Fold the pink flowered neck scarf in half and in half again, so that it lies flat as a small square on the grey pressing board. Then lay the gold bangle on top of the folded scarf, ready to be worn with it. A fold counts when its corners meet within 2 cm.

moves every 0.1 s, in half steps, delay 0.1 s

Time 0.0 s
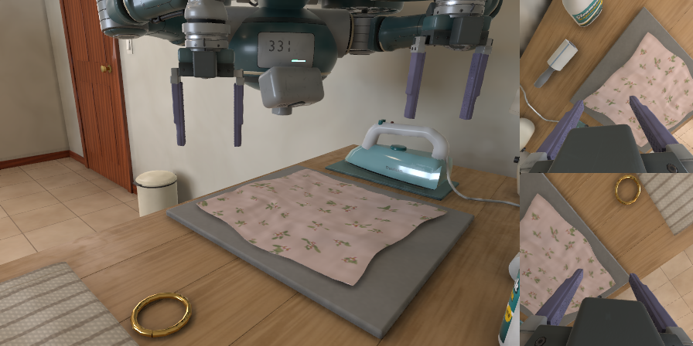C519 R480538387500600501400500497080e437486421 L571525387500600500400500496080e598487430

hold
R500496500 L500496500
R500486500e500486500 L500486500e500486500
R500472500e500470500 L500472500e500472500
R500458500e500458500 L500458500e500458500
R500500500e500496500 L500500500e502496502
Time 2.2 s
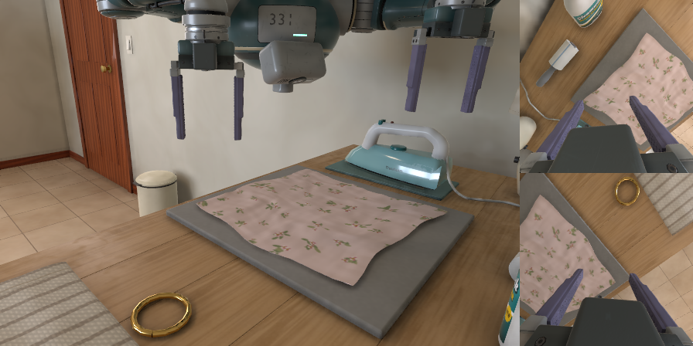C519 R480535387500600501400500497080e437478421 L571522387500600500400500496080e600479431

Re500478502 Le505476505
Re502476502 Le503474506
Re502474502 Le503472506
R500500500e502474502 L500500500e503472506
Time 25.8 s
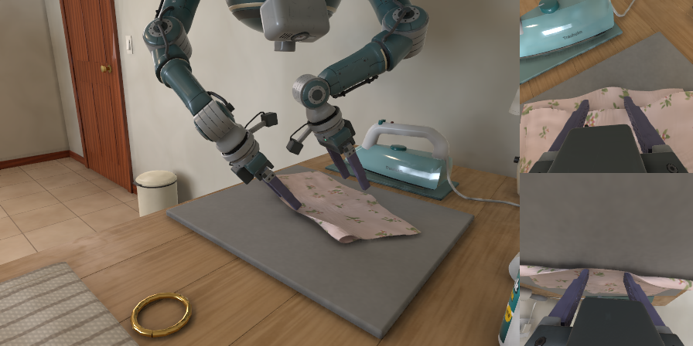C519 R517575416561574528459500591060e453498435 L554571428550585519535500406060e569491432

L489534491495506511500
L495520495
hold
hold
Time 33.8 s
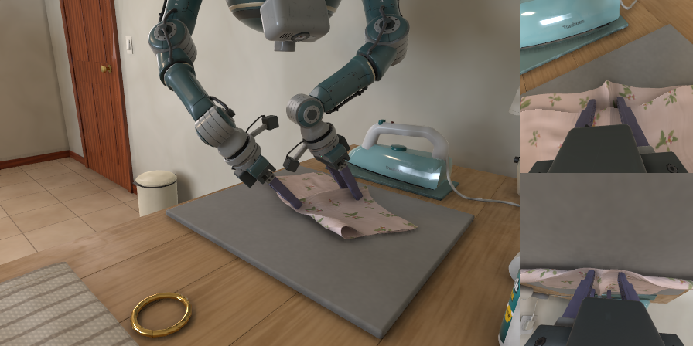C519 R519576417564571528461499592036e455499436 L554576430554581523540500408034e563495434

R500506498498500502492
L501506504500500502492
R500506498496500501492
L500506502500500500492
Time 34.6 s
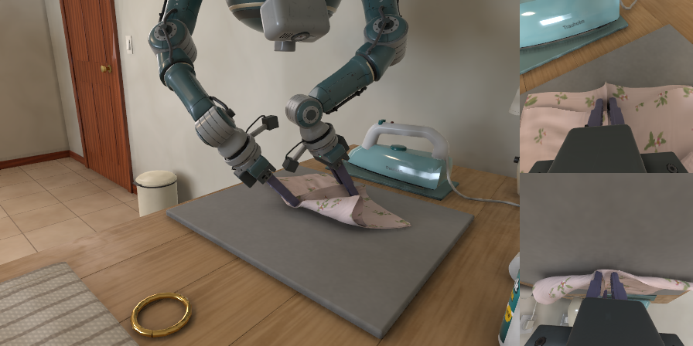C519 R520576416564571528460500592014e455499436 L554576430554581523539500408009e563495434

hold
L501506504500500500497
R498506502500500502495
hold
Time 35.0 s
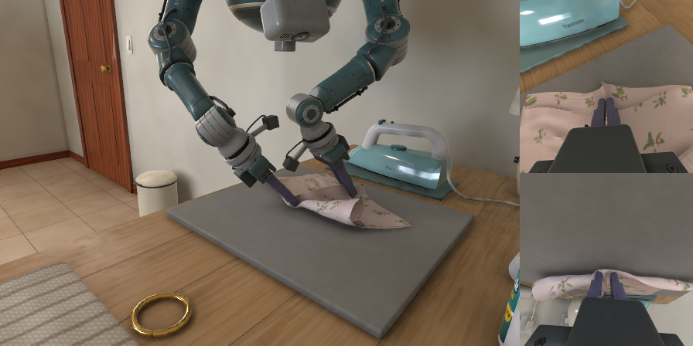C519 R520576416564572527460500592013e455499436 L554576430554581523539500408002e563495434

hold
R498506502498500500500
hold
hold
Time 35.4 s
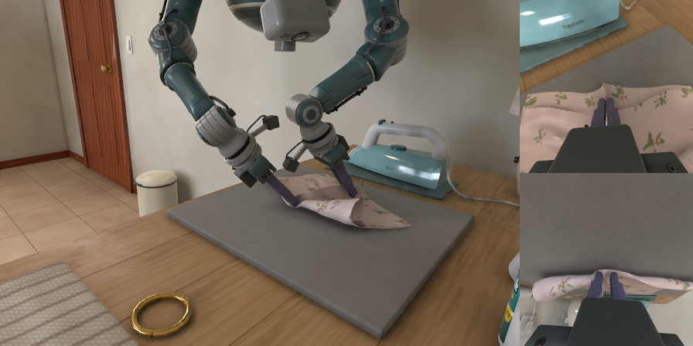C519 R520576416564571527460500592012e455499436 L554576430554581523540500408002e563495434

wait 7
R498502502500500502534
R498498502
R498496502
hold
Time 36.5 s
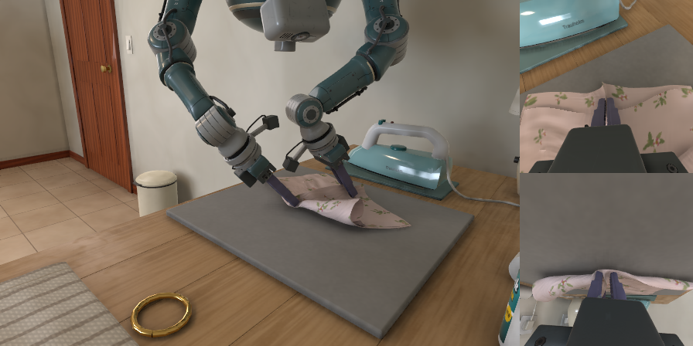C519 R520576416564572528461500592013e455499436 L554576430554581523539500408002e563495434

hold
R498500500
R494492497
R485484494
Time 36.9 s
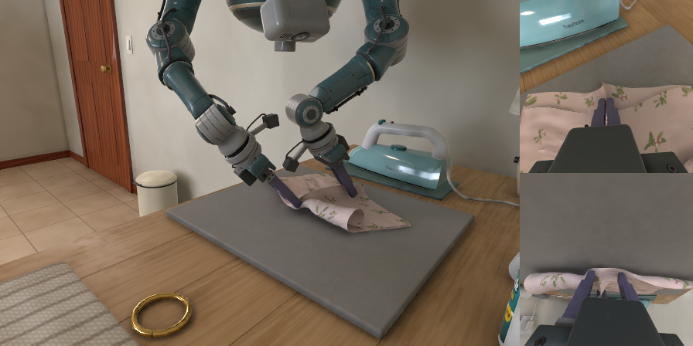C519 R519575416564572527461500592046e454499436 L554576430554581523540500408002e563495434

R477476493
R475474493
R483480494
hold
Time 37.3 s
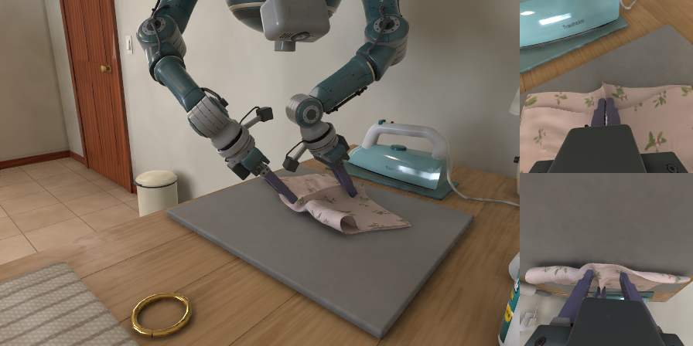C519 R516571415564572527461500592046e449497435 L554576430554581523540500408002e563495434

R498500502
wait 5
R498502502
hold
hold
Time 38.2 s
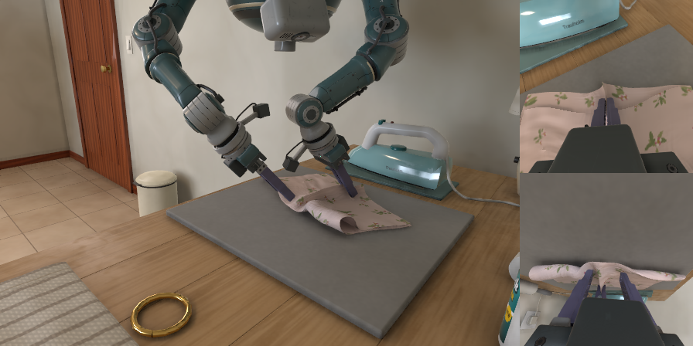C519 R515570415564572527460500592046e448497435 L554576430554581523540500408002e563495434

hold
R518498502500496498500
R535496501501490496500
R543502502502486498500
R533510502500486500500
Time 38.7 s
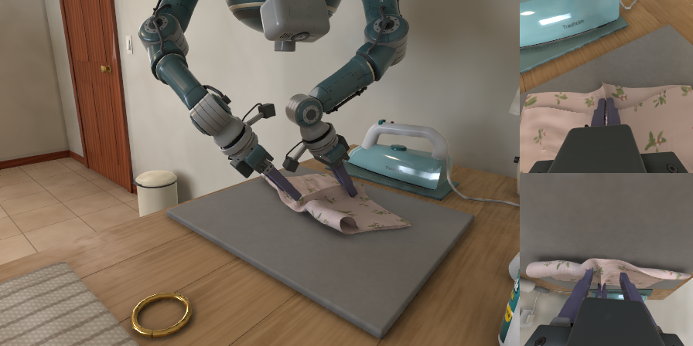C519 R520570415564571531456500590046e455497433 L554576430554581523540500408002e563495434

R518520500500490500500
R506526499
R500530500500502500500
R498528500498508500500
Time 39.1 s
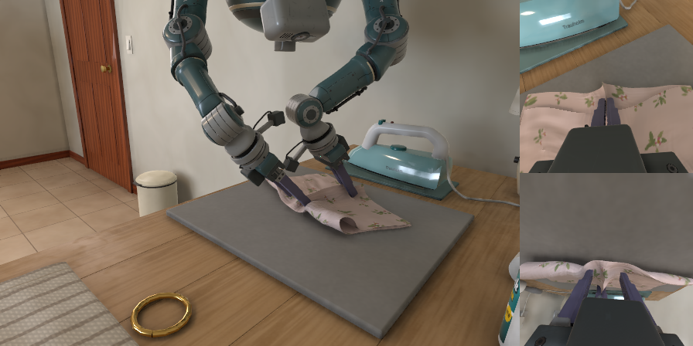C519 R522574414562570534452500588046e466497433 L554576430554581523540500408002e563495434

R496518499500512502500
R494508499500514502500
R494506499498510502497
R494506501498506500496
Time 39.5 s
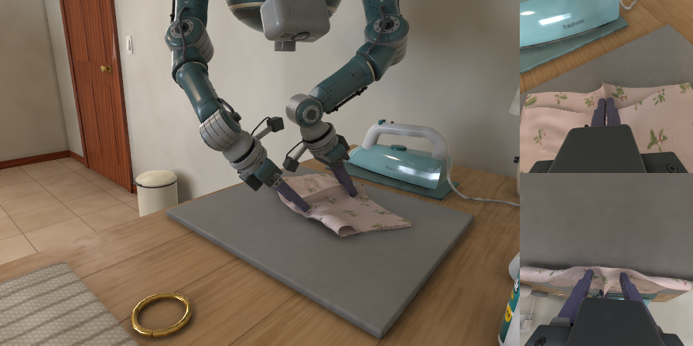C519 R522576414565570530458500591047e464498434 L554576430554581523540500408002e563495434

R494506501498502500509
hold
R496506499498500502500
hold
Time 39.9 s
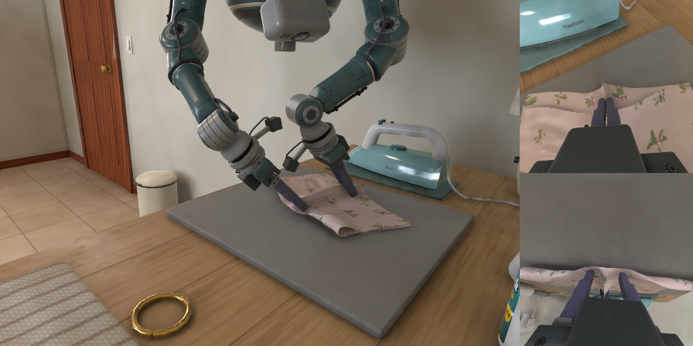C519 R522576414565570529459500591045e462499434 L554576430554581523540500408002e563495434

hold
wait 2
R496508501498500502490
hold
hold
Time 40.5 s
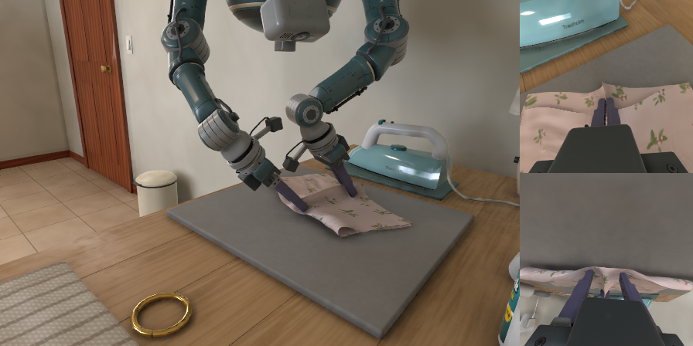C519 R522576414565570529459500591045e462499434 L554576430554581523540500408002e563495434

hold
hold
hold
R496508501498500502490
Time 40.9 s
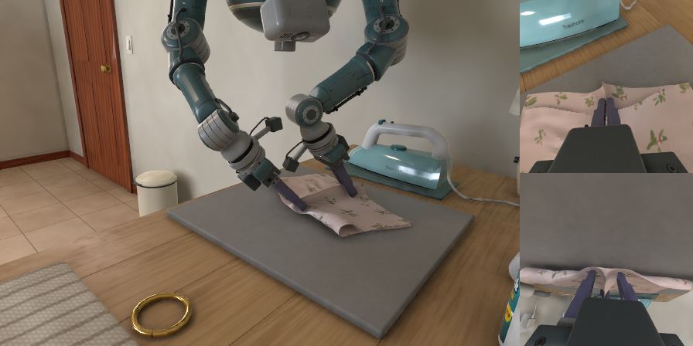C519 R522576414565570529459500591037e462499434 L554576430554581523540500408002e563495434

hold
R496508501498500502495
hold
hold
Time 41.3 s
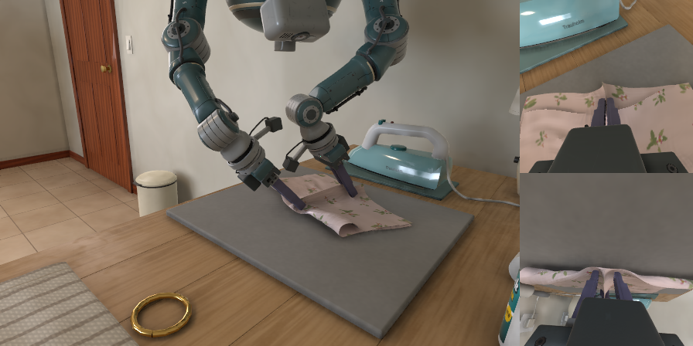C519 R522576414565570530459500591025e463499434 L554576430554581523540500408002e563495434

hold
R496508501498502502490
hold
hold
hold
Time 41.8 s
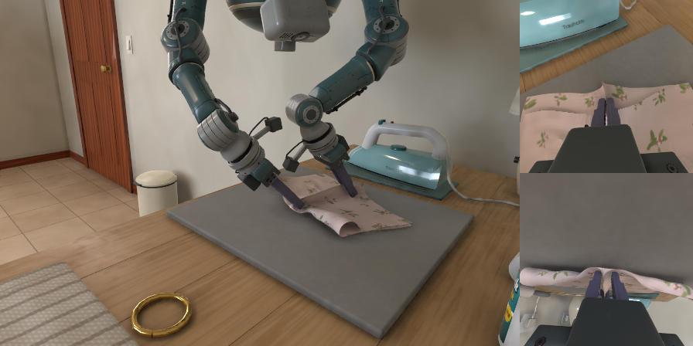C519 R522576414565570529459500591017e462499434 L554576430554581523540500408002e563495434

R496508501496500503491
R496508501496500503491
R496508501498500502494
R496508501498500502494
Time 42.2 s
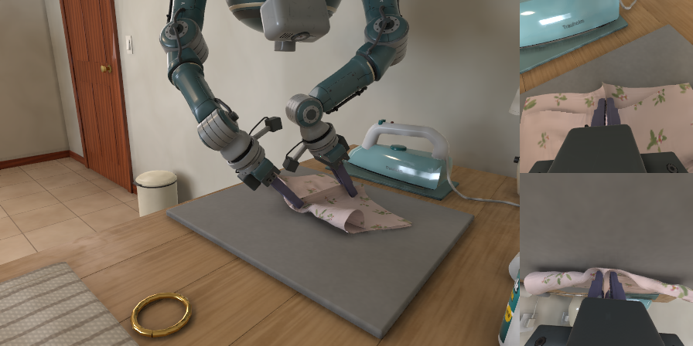C519 R522576414565570529459500591010e461499434 L554576430554581523540500408002e563495434

R496508501498500502495
hold
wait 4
R498504500 L501504506
R500500502 L501500506
